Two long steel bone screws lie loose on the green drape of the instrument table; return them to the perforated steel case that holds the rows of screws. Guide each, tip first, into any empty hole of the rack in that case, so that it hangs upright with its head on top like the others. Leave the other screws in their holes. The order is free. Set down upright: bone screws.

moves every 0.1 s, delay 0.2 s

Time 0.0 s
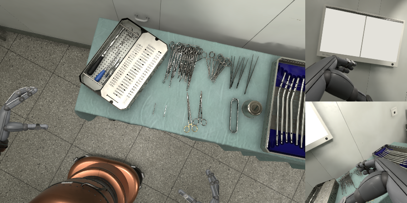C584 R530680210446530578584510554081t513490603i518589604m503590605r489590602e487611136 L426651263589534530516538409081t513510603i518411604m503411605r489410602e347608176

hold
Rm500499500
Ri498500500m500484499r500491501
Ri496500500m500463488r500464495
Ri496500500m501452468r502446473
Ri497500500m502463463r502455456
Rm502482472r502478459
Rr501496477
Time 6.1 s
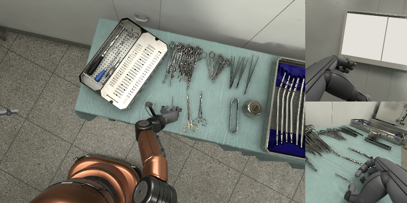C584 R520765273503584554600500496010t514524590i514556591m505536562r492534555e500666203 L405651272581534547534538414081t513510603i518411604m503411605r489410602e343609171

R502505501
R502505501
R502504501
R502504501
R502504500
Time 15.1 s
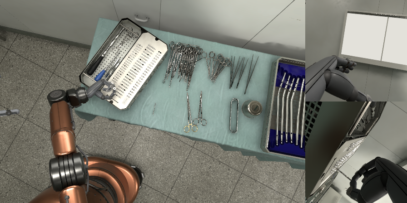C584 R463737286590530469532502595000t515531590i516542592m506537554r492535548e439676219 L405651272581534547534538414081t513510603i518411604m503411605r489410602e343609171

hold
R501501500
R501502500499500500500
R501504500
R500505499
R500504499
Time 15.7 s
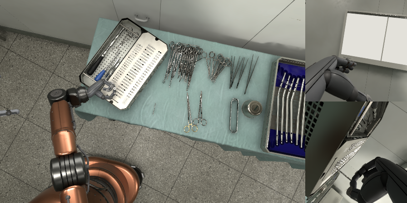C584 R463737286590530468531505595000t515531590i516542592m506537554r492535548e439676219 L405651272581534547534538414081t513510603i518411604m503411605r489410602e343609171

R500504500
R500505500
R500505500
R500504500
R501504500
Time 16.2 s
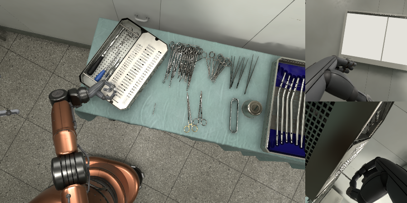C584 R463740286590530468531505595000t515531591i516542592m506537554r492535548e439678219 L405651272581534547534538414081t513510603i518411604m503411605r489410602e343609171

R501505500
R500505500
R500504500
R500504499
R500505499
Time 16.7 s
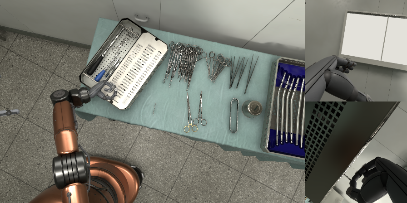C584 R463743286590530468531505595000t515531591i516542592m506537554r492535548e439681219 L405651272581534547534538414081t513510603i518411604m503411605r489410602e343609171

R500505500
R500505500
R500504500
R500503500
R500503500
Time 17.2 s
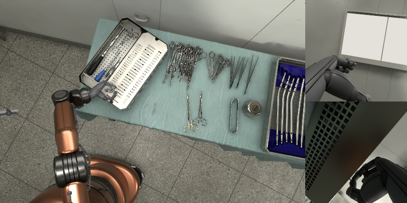C584 R463746286590530468531505595000t515531591i516542592m506537554r492535548e438683219 L405651272581534547534538414081t513510603i518411604m503411605r489410602e343609171

hold
hold
hold
hold
Rt500502499i501497497
Rt500501500i500499499
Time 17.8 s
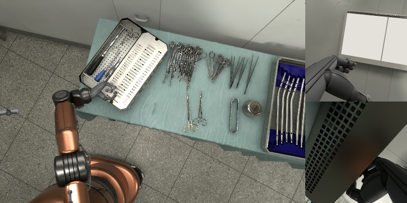C584 R463747286590530469531505595000t515531591i516542592m506537554r492535548e438685219 L405651272581534547534538414081t513510603i518411604m503411605r489410602e343609171

Rt500499500i500501500
Rt500496500i499503501
Rt500494500i499505501
Rt500496500i499509500m500499504r500499503
Rt499499500r500499505
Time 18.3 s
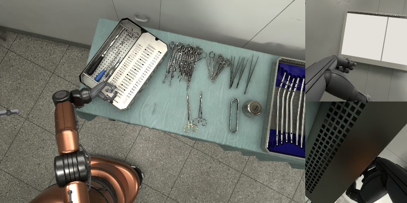C584 R463747286590530469531505595000t515529591i516544592m506537554r492535548e438685219 L405651272581534547534538414081t513510603i518411604m503411605r489410602e343609171

Rm500500503
Rm500500505r500499504
hold
Rr500500502
hold
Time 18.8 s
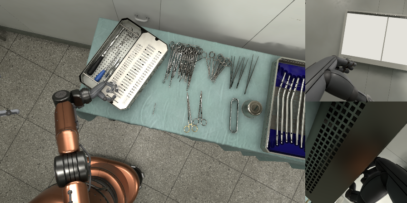C584 R463747286590530469531505595005t514527591i515552592m506536560r492534554e438685219 L405651272581534547534538414081t513510603i518411604m503411605r489410602e343609171

Rr500500501
hold
hold
hold
hold
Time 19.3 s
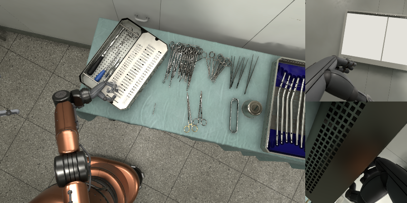C584 R463747286590530469531505595005t514527591i515552592m506536562r492534555e438685219 L405651272581534547534538414081t513510603i518411604m503411605r489410602e343609171

hold
hold
hold
hold
R501496499503502502500t500497500i499504500
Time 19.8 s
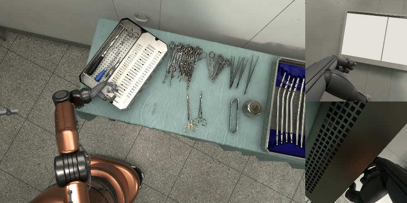C584 R463747286590530469531505595005t514527591i515552592m506536562r492534555e438685219 L405651272581534547534538414081t513510603i518411604m503411605r489410602e343609171

R501492499506504503500
R502489499509505504500t500497500
R502488498510506506500i500501500
R504486497512508507500
R506486496514509507500
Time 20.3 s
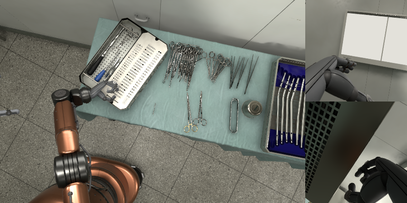C584 R464744285586538467537498593009t514524590i514556592m506536562r492534555e439682220 L405651272581534547534538414081t513510603i518411604m503411605r489410602e343609171

R507488494515509507500
R508490493514509507500
R510491493514508507500
R511493492515508507500
R512495490515509508500
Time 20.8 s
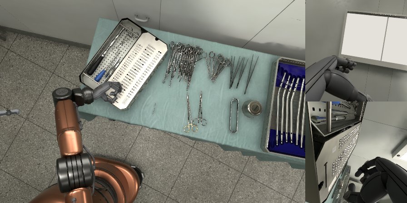C584 R467738283574558466553482583010t514524590i514556592m506536562r492534555e445671219 L405651272581534547534538414081t513510603i518411604m503411605r489410602e343609171

R512497490514509508500
R513498490514509507500
R514500489514508507500
R514501489514508507500
R515502488514509507500
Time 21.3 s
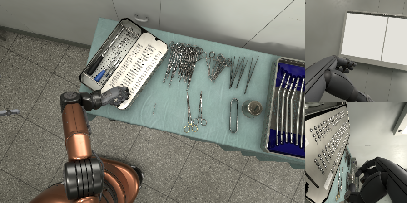C584 R474737278559577474568470566010t514524590i514556592m506536562r492534555e454661217 L405651272581534547534538414081t513510603i518411604m503411605r489410602e343609171

R515504488514509507500
R515505488515509507500
R515506488515508508500
R516507488514508508500
R515508489514509507500
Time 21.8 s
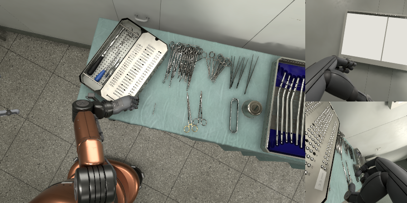C584 R481740272543589489582466545010t514524590i514556592m506536562r492534555e463654214 L405651272581534547534538414081t513510603i518411604m503411605r489410602e343609171

R515509489514509507500
R515510489514509507500
R514510490515508507500
R514512490515508507500
R514513491515509507500
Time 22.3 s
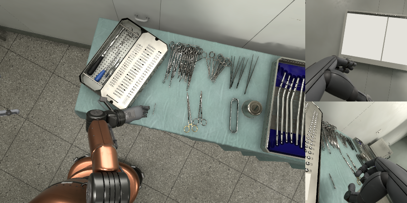C584 R489745267529595507593470523010t514524590i514556592m506536562r492534555e472651211 L405651272581534547534538414081t513510603i518411604m503411605r489410602e343609171

R513513491514509508500
R512514492514508508500
R510514494515508507500
R509514495515509507500
R508515496514509507500
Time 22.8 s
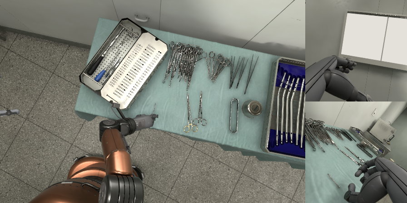C584 R496753263517594530598482501010t514524590i514556592m506536562r492534555e480651209 L405651272581534547534538414081t513510603i518411604m503411605r489410602e343609171

R507515497514508507500
R506513498513507506500
R504511499510506505500
R502510501506504503500
R501509501503502502500
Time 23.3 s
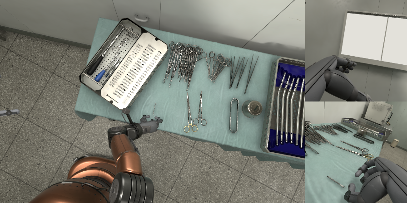C584 R500760262511586550599497483010t514524590i514556592m506536562r492534555e486656209 L405651272581534547534538414081t513510603i518411604m503411605r489410602e343609171

R501505501
R500501500501500500500
hold
hold
R500500500
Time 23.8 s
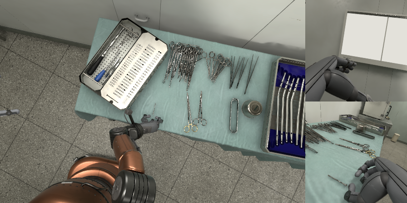C584 R500763262510584554598500480010t514524590i514556592m506536562r492534555e487659209 L405651272581534547534538414081t513510603i518411604m503411605r489410602e343609171

R500501502
R500502503
R499503504
R499503504
R499502504
R500502504
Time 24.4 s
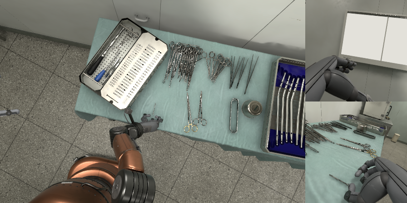C584 R500764264511584554598500480010t514524590i514556592m506536562r492534555e487661210 L405651272581534547534538414081t513510603i518411604m503411605r489410602e343609171

R500503504
R500504503
R500503503
R500503503500501500500
R500504502
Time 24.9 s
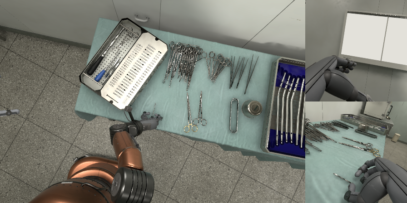C584 R499766266510584554598500480010t514524590i514556592m506536562r492534555e486663211 L405651272581534547534538414081t513510603i518411604m503411605r489410602e343609171

R501504502e503506500
R502504502
R501504502
R501504501
R502504500
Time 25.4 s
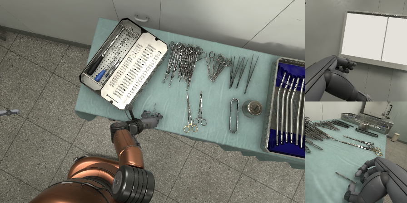C584 R500768267511584554598500480010t514524590i514556592m506536562r492534555e486666212 L405651272581534547534538414081t513510603i518411604m503411605r489410602e343609171

R502504500
R502503499
R500500500
hold
hold
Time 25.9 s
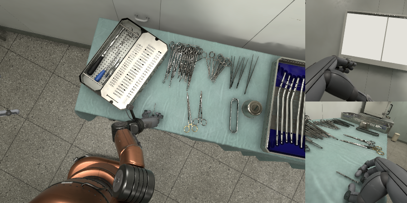C584 R501770268511584554598500480010t515523590i515555591m506536562r492534555e486667212 L405651272581534547534538414081t513510603i518411604m503411605r489410602e343609171

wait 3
Rt500504500i500497500
Rt500505500i500495500
hold
Ri501495500
Ri501495500
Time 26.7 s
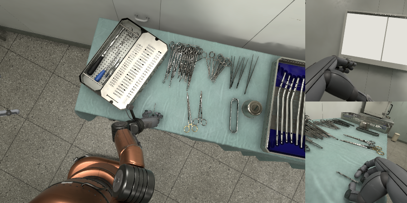C584 R500770268511584554598500480005t515527590i515552592m506536562r492534555e486667212 L405651272581534547534538414081t513510603i518411604m503411605r489410602e343609171

R500500499t500501500i501495500
Rt500496500i501495500
Ri500495500
Rt500501500i500499500
Rt500505499i500498498m500500499r500500498
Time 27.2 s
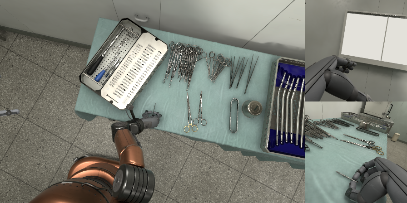C584 R500770268511584554598500480001t515527590i516545592m506536562r492534555e486667212 L405651272581534547534538414081t513510603i518411604m503411605r489410602e343609171

Rm500500497
Rt500505498i500498498r500500497
Rm500500497
Rt500502500i500499500m500500497r500500498
Rr500500498
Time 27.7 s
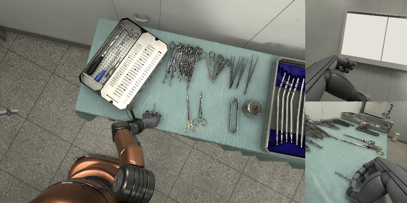C584 R501770268511584554598500480000t515531589i516543590m506536559r492534553e486667212 L405651272581534547534538414081t513510603i518411604m503411605r489410602e343609171

hold
R500500500i500498500r500501498
R500499500t500502499
R500496500498499499500
R499490500496497498500t500503499i501497498
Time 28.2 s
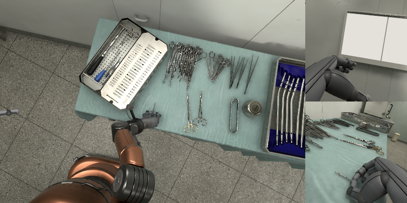C584 R500770268511584554598500480000t515531590i516543591m506536557r492534550e486667212 L405651272581534547534538414081t513510603i518411604m503411605r489410602e343609171

R499484501494495496500m500501499
R498479502492494494500
R497475503490492492500t500502499
R496472504488490491500
R494471505486490491500m500500501r500500501
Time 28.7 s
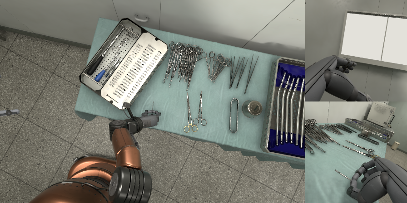C584 R500763268513588546599491488000t515532590i517543591m506537556r492535550e484662211 L405651272581534547534538414081t513510603i518411604m503411605r489410602e343609171

R492473507486490491500
R491475508487490490500
R491478508487490490500
R490480509487490491500
R489481510487490491500
